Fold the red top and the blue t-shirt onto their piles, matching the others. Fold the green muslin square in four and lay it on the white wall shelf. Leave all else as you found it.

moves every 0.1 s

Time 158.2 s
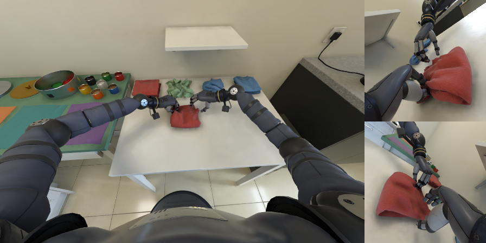C554 R523630371468594512412466532050t515514624i521579625m504579625r487580621l472582609e599600292 L491635369529594518420534450001t516463625i521446626m509448627r487453621l472451609e401580296

R499508498
R499510498
R499510499
R499510498
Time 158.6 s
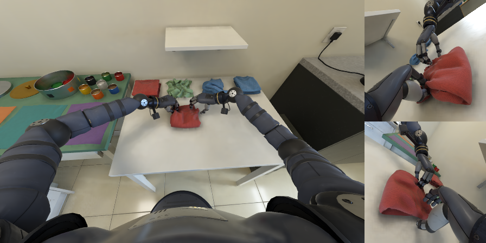C554 R522634370468594512412466532050t515514624i521579625m504579625r487580621l472582609e599602291 L491635369529594518420534450001t516463625i521446626m509448627r487453621l472451609e401580296

R500509498
R500505499
hold
hold
R499503501t500504500i500496500m500496500r500496500l500495500
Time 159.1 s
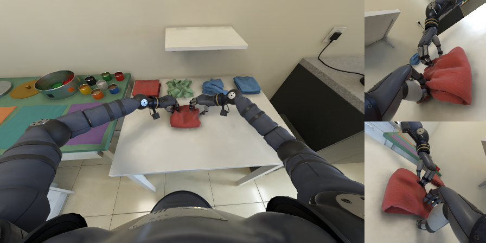C554 R522636370468594512412466533050t515514624i521579625m504579625r487580621l472582609e598603290 L491635369529594518420534450001t516463625i521446626m509448627r487453621l472451609e401580296

R497503501t500505500r500495500l500494500
R496504501i500496500m500496500r500495500
R496503501t500504500i500496500m500496500r500495500l500494500
R497503501t500503500i500496500m500496500r500495500l500494500
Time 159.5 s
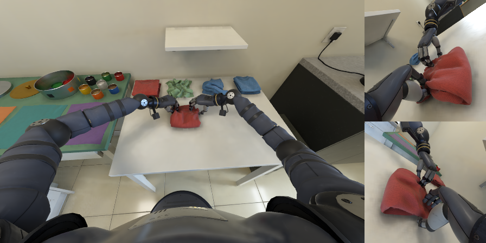C554 R521636370468594512412466533040t515519624i521575625m504575625r487574622l472575609e597603291 L491635369529594518420534450001t516463625i521446626m509448627r487453621l472451609e401580296

R497503501m500496500r500495500
R496503501t500502501i500496501m500496501r500495500l500495500
R496504501t500503501m500496501r500495500l500495500
R496504501i500496500m500495500r500495500l500495500
